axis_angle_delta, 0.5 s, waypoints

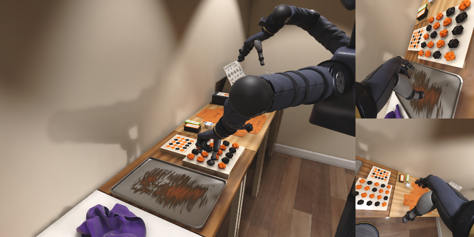R 441 33 476, 0 0 -100, 100 0 0, 96, tips 15 -12 123, 21 106 124, 4 106 125, -13 107 122, -28 104 102. L 382 364 140, 7 25 -97, -96 30 0, 50, tips 15 -3 124, 15 -91 126, 7 -44 74, -10 -40 66, -21 -39 60. Base. Camera -187 1017 673, 69 -60 -40, -66 -75 1

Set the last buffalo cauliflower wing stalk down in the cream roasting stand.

right position: -0.1 0.1 0.0; rotation: -0.68 -0.73 0.03 0.1
left position: -0.1 0.2 0.0; rotation: 0.86 -0.16 0.49 0.1; thumb: 0.0 0.0 0.0; index: 0.0 0.0 0.0; middle: 0.0 0.0 0.0; ring: 0.0 -0.1 -0.1; little: 0.1 0.0 -0.1
base: 0.0 0.0 0.0
